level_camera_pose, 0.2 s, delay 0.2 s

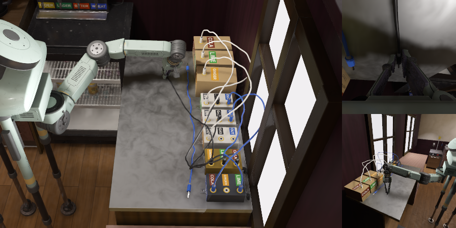R 15 1409 1554, -20 91 36, -93 -7 -35, 15. Base. Camera 1433, 2 74 67, 100 -3 0
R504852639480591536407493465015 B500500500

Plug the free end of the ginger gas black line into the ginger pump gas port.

R504847637485593534407499464000
